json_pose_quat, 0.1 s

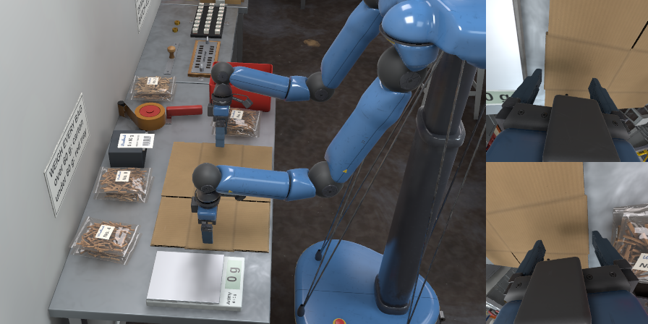R 538 -145 870, 0 24 -97, 1 -97 -24, 94. L 535 261 868, 0 -21 -98, 1 -98 21, 94. Base. Camera 389 1457 2112, 4 -76 -64, -100 -6 2
{"right": {"position": [0.538, -0.145, 0.870], "rotation": [0.122, -0.993, -0.004, 0.001], "gripper": 0.094}, "left": {"position": [0.535, 0.261, 0.868], "rotation": [0.104, 0.995, 0.004, 0.002], "gripper": 0.094}, "base": [0.000, 0.000, 0.000]}

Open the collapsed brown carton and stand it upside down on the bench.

{"right": {"position": [0.537, -0.143, 0.835], "rotation": [0.122, -0.993, -0.004, 0.002]}, "left": {"position": [0.533, 0.263, 0.833], "rotation": [0.104, 0.995, 0.004, 0.000]}}
